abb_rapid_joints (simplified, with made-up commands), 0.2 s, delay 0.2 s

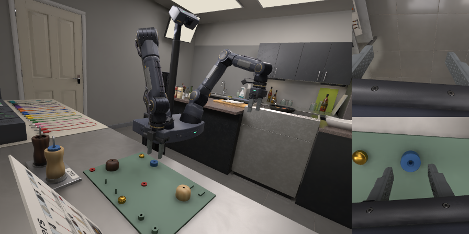R joints 22 14 -13 128 -28 29 68, 289 -372 926, 0 0 -100, 98 21 0, 52. L joints -14 24 1 84 -20 78 20, 483 168 1139, 0 0 -100, 0 100 0, 110. Torso joints 573. Base. Camera 837 -842 1291, -67 70 -25, 70 70 11
T_ROB_R: MoveAbsJ [21.8,14.0,-13.0,128.4,-28.3,29.1,67.6], v10, fine, tool0;
T_ROB_R: g_MoveTo 51.8;
T_ROB_L: MoveAbsJ [-14.3,24.3,1.0,83.6,-20.1,78.4,20.4], v10, fine, tool0;
T_ROB_L: g_MoveTo 110.0;
Set_torso [573.4];
Set_base [0.0,0.0,0.0];

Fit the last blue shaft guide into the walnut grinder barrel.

T_ROB_R: MoveAbsJ [22.3,20.7,-14.6,128.2,-29.9,23.1,69.3], v150, fine, tool0;
T_ROB_L: MoveAbsJ [-14.3,24.2,1.0,83.6,-20.1,78.4,20.4], v10, fine, tool0;
Set_base [0.0,-0.1,0.0];
